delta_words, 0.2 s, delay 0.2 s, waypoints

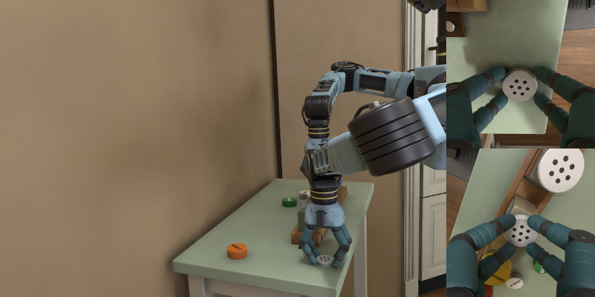R 264 303 1089, -1 100 0, -100 -1 -7, 11, tips 20 -12 129, 19 15 129, -19 14 129, -19 -14 129. L 205 406 816, 0 100 0, 90 0 -44, 31, tips 19 23 131, 19 -24 131, -19 -23 131, -19 25 131. Base. Camera 420, -1 17 99, 100 7 0

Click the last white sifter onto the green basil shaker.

R down 1 tipright 1 close 11t498510496i500481492m500483492r500517492 L left 1 down 2 cw 1 close 21t500496500i500506500m500504500r500493500 B500500500
